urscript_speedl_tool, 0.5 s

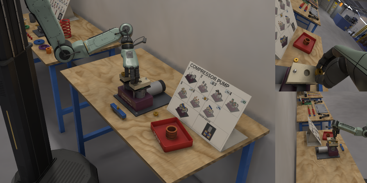R -27 911 1550, 1 100 -1, 14 -1 -99, 18, tips 19 35 149, 31 72 150, 8 72 150, -13 51 67. Base. Camera 1103, 0 54 84, 100 1 0

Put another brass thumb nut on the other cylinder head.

speedl(in_tool([0.000, 0.000, 0.001, 0.02, 0.01, -0.62]), a=5)
rq_move(208)
set_thumb([-0.008, -0.043, 0.012])
set_index([0.001, 0.020, 0.005])
set_middle([0.001, 0.016, 0.005])
set_ring([0.000, 0.000, 0.000])
set_base([0.000, 0.000, 0.000])
